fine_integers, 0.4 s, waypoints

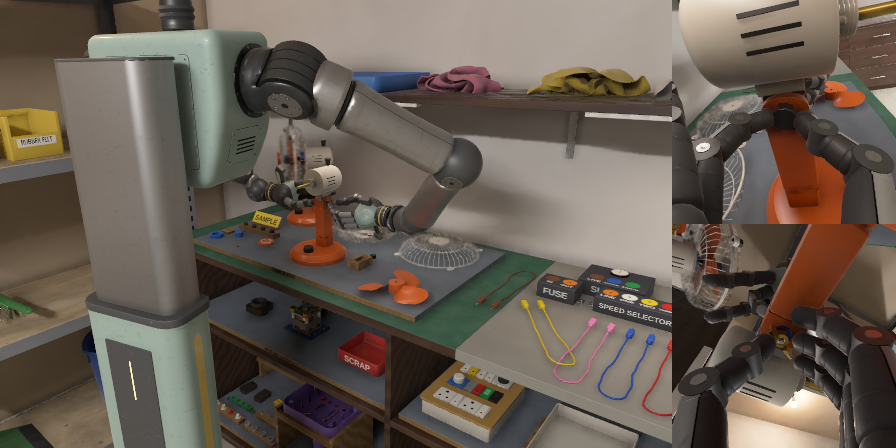R 532 -96 948, 23 97 0, -83 20 -52, 13, tips 0 -16 145, 23 14 146, 0 15 147, -23 14 147. L 551 -9 958, -19 -98 2, -95 18 -26, 14, tips 0 17 144, 23 -87 142, 0 -15 146, -23 -87 142. Base. Camera -755 -717 1369, 85 42 -31, 43 -90 -2
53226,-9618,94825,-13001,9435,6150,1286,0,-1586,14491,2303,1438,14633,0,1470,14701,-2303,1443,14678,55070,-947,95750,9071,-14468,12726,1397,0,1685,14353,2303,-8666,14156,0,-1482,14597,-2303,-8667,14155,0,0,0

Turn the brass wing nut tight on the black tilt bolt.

53726,-8950,95107,-14554,5909,2400,1246,0,-1557,14514,2303,1451,14629,0,1510,14699,-2303,1473,14709,55135,-904,95748,9047,-14448,12741,2,0,-1896,12164,2303,-8864,13994,0,3798,9613,-2303,-8865,13994,2,1,-10
